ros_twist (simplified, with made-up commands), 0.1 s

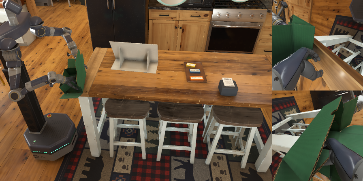R 484 -130 22, 67 -7 -74, 6 100 -3, 27, tips 17 35 126, 20 53 121, 2 102 125, -12 96 122, -28 99 105. L 477 115 36, 63 17 -76, 9 95 29, 35, tips 15 -23 125, 24 -71 125, 7 -75 126, -10 -40 66, -21 -39 60. Base. Camera 1147 -1553 1170, -10 78 -62, 99 11 -2

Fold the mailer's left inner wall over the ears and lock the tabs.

right_twist: {linear: {x: 0.000, y: 0.000, z: 0.000}, angular: {x: 0.00, y: 0.00, z: 0.00}}
right_gripper: {position: 0.011}
right_thumb: {thumb_x: 0.000, thumb_y: 0.000, thumb_z: 0.000}
right_index: {index_x: 0.000, index_y: 0.000, index_z: 0.000}
right_middle: {middle_x: 0.000, middle_y: 0.000, middle_z: 0.000}
right_ring: {ring_x: 0.000, ring_y: 0.000, ring_z: 0.000}
right_little: {little_x: 0.000, little_y: 0.000, little_z: 0.000}
left_twist: {linear: {x: 0.000, y: -0.005, z: 0.004}, angular: {x: 0.00, y: 0.00, z: 0.00}}
left_gripper: {position: 0.039}
left_thumb: {thumb_x: 0.000, thumb_y: 0.000, thumb_z: 0.000}
left_index: {index_x: 0.000, index_y: 0.000, index_z: 0.000}
left_middle: {middle_x: 0.005, middle_y: 0.023, middle_z: -0.010}
left_ring: {ring_x: 0.000, ring_y: 0.000, ring_z: 0.000}
left_little: {little_x: 0.000, little_y: 0.000, little_z: 0.000}
cmd_vel: {linear: {x: 0.000, y: 0.000}, angular: {z: 0.00}}
